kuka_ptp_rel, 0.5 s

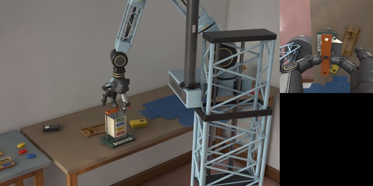R joints -68 35 5 128 -17 16 62, 232 482 193, 5 2 -100, 90 43 5, 20, tips 0 -24 159, 30 96 176, 0 19 161, -30 95 176. Torso joints 628. Base. Camera -1707 789 1078, 90 -20 -38, -21 -98 0

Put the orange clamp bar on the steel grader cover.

PTP_REL {A1 2.06, A2 1.48, A3 0.32, A4 -2.22, A5 -0.02, A6 0.56, A7 -1.67}
GRIP(4.7)
